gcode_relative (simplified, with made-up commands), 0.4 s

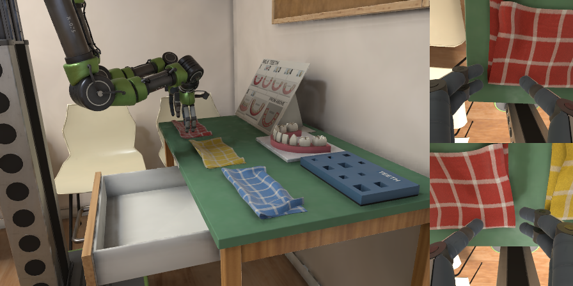R 456 33 828, 0 7 -100, 1 -100 -7, 48, tips 0 -33 145, 12 32 147, -12 32 147. L 456 277 828, 1 -8 -100, 2 -100 8, 48, tips 0 33 145, 12 -32 147, -12 -32 147. Base. Camera 212 -1199 1147, 26 92 -30, 96 -28 -4

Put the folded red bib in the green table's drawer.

T1 G91 G1 X-3.6 Y0.2 Z-14.6 A0.0 B0.0 C0.0 S48.4
T2 G91 G1 X-3.9 Y-0.1 Z-14.7 A-0.1 B0.4 C0.0 S47.8
